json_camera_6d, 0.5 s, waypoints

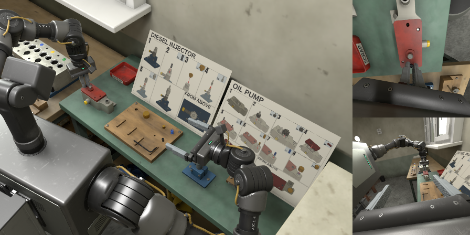R 15 51 1165, -81 -37 44, 57 -63 53, 110. L -397 -146 1647, 1 67 74, -86 39 -34, 8. Camera 1191, -1 -67 -74
{"right": {"position": [0.015, 0.051, 1.165], "rotation": [-0.081, -0.686, -0.723, 0.574, -0.625, 0.528], "gripper": 0.110}, "left": {"position": [-0.397, -0.146, 1.647], "rotation": [0.516, 0.630, -0.580, -0.857, 0.388, -0.340], "gripper": 0.008}}

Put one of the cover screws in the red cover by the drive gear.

{"right": {"position": [0.014, 0.051, 1.165], "rotation": [-0.081, -0.686, -0.723, 0.575, -0.625, 0.528], "gripper": 0.110}, "left": {"position": [-0.396, -0.146, 1.647], "rotation": [0.516, 0.630, -0.580, -0.857, 0.388, -0.340], "gripper": 0.023}}
